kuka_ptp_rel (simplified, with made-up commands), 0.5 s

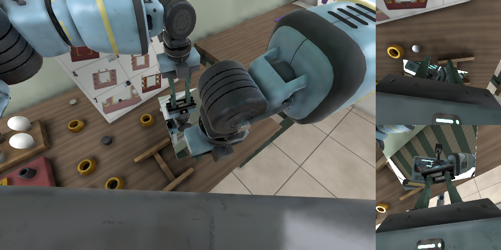R joints 139 20 -103 129 -82 75 85, 335 -45 882, 2 1 -100, 36 -93 0, 40. L joints 130 14 -99 80 100 -85 86, 559 41 884, -1 0 -100, 36 -93 0, 40. Torso joints 342. Base. Camera 205 2 1227, 52 2 -85, 4 -100 0

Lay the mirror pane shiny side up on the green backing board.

R: PTP_REL {A1 0.05, A2 -0.05, A3 0.04, A4 0.11, A5 0.00, A6 0.00, A7 0.16}
R: GRIP(40.1)
L: PTP_REL {A1 0.06, A2 0.09, A3 0.01, A4 0.24, A5 -0.01, A6 0.02, A7 0.15}
SET_base({forward -38.5, left 35.7, turn_left 8.33})
